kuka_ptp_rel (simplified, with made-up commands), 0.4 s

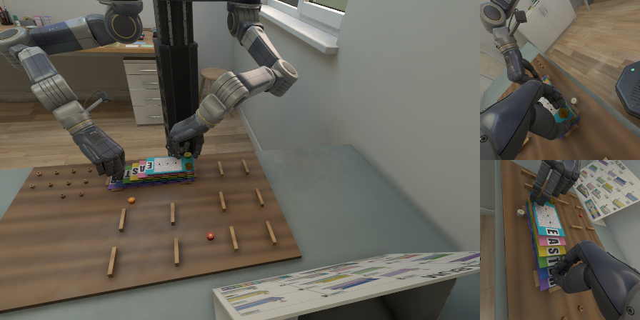R joints 96 75 -101 106 89 -49 -29, 407 -335 837, 1 0 -100, 82 57 1, 0, tips 14 39 124, 23 47 124, 6 49 125, -10 41 60, -21 40 55. L joints -4 69 -67 60 93 -80 -63, 437 -141 871, 0 0 -100, 49 87 0, 31, tips 15 -26 125, 24 -71 126, 6 -72 126, -10 -41 65, -22 -39 58. Torso joints 526. Base. Camera 1000 -305 1311, -67 41 -62, 47 88 8

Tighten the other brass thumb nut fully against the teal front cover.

R: PTP_REL {A1 0.01, A2 -0.02, A3 0.02, A4 -0.08, A5 0.09, A6 -0.02, A7 -0.12}
L: PTP_REL {A1 8.41, A2 -3.77, A3 -6.06, A4 20.23, A5 -22.10, A6 13.88, A7 47.76}
L: GRIP(26.9)
L: SET_index({index_x -0.4, index_y 1.4, index_z -0.1})
L: SET_middle({middle_x 0.0, middle_y 1.7, middle_z -0.3})
L: SET_ring({ring_x 0.1, ring_y 1.4, ring_z 1.1})
L: SET_little({little_x 0.9, little_y 0.3, little_z 1.2})
